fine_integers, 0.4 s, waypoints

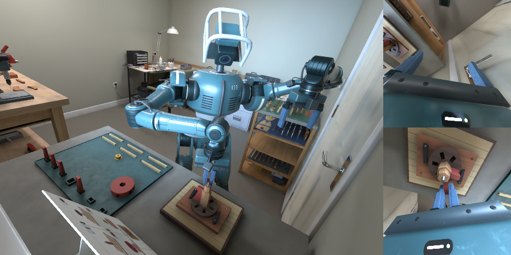R 488 -105 123, 0 0 -100, -19 -98 0, 9. L 399 219 320, 0 0 -100, 0 100 0, 110. Base. Camera 943 -261 575, -88 15 -46, 11 99 10
48819,-10508,12323,-31251,3040,28,903,39853,21945,31974,-9,31412,-3,11000,0,0,0

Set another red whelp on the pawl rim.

49190,-10799,11624,-31250,3058,33,3,39853,21949,31974,-9,31413,-3,11000,1,-2,0
